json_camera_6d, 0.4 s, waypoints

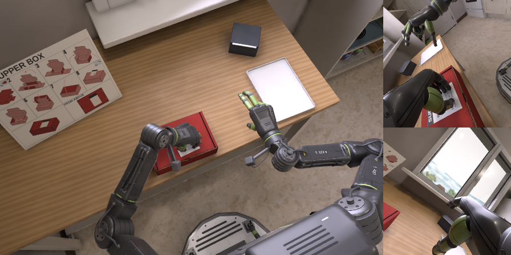R 188 -59 1039, -26 -34 90, -26 -88 -41, 96, tips 15 -12 123, 24 106 124, 7 106 126, -10 41 66, -22 39 59. L -10 69 1071, -2 38 92, -89 42 -19, 21, tips 15 -29 124, 21 -65 125, 4 -65 125, -12 -65 121, -28 -68 109. Base. Camera 1885, 1 -38 -92
{"right": {"position": [0.188, -0.059, 1.039], "rotation": [-0.930, 0.339, -0.142, -0.258, -0.877, -0.406], "gripper": 0.096, "thumb": [0.015, -0.012, 0.123], "index": [0.024, 0.106, 0.124], "middle": [0.007, 0.106, 0.126], "ring": [-0.010, 0.041, 0.066], "little": [-0.022, 0.039, 0.059]}, "left": {"position": [-0.010, 0.069, 1.071], "rotation": [0.458, 0.825, -0.331, -0.889, 0.418, -0.189], "gripper": 0.021, "thumb": [0.015, -0.029, 0.124], "index": [0.021, -0.065, 0.125], "middle": [0.004, -0.065, 0.125], "ring": [-0.012, -0.065, 0.121], "little": [-0.028, -0.068, 0.109]}, "base": [0.000, 0.000, 0.000]}

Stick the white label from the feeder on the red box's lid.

{"right": {"position": [0.188, -0.059, 1.039], "rotation": [-0.930, 0.339, -0.141, -0.257, -0.876, -0.408], "gripper": 0.096, "thumb": [0.015, -0.012, 0.123], "index": [0.024, 0.106, 0.124], "middle": [0.007, 0.106, 0.125], "ring": [-0.010, 0.041, 0.066], "little": [-0.021, 0.040, 0.059]}, "left": {"position": [-0.010, 0.073, 1.079], "rotation": [0.450, 0.827, -0.338, -0.893, 0.410, -0.186], "gripper": 0.021, "thumb": [0.015, -0.027, 0.125], "index": [0.021, -0.066, 0.125], "middle": [0.004, -0.066, 0.126], "ring": [-0.012, -0.066, 0.121], "little": [-0.028, -0.067, 0.109]}, "base": [0.000, 0.000, 0.000]}
